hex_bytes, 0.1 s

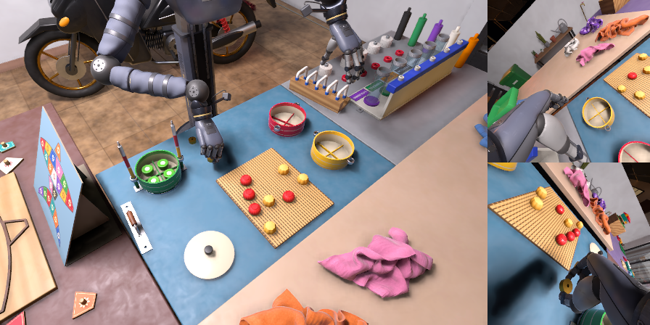R -102 767 673, -17 98 -10, 55 0 -84, 14, tips 15 26 124, 15 65 125, 7 45 63, -10 43 56, -22 42 50. L 291 525 819, 0 100 0, -56 0 83, 96, tips 15 12 123, 21 -106 124, 4 -106 125, -13 -107 122, -28 -104 102. Base. Camera 818, 1 76 65, 100 -1 0

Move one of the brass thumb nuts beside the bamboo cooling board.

8167EF8697FA7FB7EEFFE800800800800800800800800800800800800800800800800800800800800800000800800800800800800800800800800800800800800800800800800
